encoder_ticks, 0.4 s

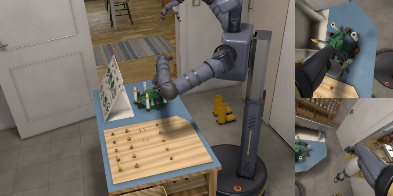R joints 125 45 -81 107 -89 97 -118, 481 -167 481, 0 0 -100, 100 0 0, 96, tips 15 -12 123, 21 106 124, 4 106 125, -13 107 122, -28 104 102. L joints 66 43 -72 115 66 -91 52, 442 142 122, -42 11 -90, -87 24 44, 27, tips 15 -26 125, 24 -68 125, 6 -68 125, -10 -40 66, -21 -39 60. Torso joints 743. Base. Camera -154 1746 1161, 35 -77 -54, -93 -36 -8
3468,2560,1123,3268,1032,3154,707,96,15,-12,123,21,106,124,4,106,125,-13,107,122,-28,104,102,2800,2542,1225,3358,2797,1014,2643,27,15,-26,125,24,-68,125,6,-68,125,-10,-40,66,-21,-39,60,743,0,0,2048

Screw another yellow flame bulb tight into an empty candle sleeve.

3468,2560,1123,3268,1031,3154,707,96,15,-12,123,21,106,124,4,106,125,-13,107,122,-28,104,102,2801,2541,1224,3358,2798,1013,2641,17,15,-32,125,24,-64,125,6,-63,125,-10,-40,66,-21,-39,60,743,0,0,2048
